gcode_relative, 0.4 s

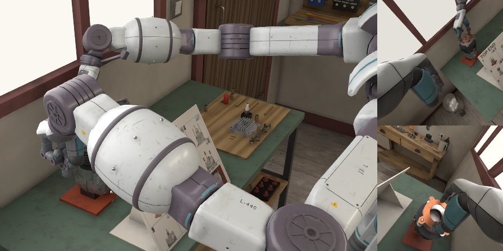R 841 73 274, -12 2 -99, 20 98 -1, 49, tips 21 10 153, 22 103 155, 8 56 79. L 678 473 406, 0 0 -100, -87 50 0, 0, tips 30 -55 100, 26 -60 154, 8 -55 93. Base. Camera 178 1207 1038, 25 -82 -51, -95 -31 3

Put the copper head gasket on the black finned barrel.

T1 G91 G1 X0.1 Y0.1 Z-8.2 A0.0 B0.0 C0.0 S33.8
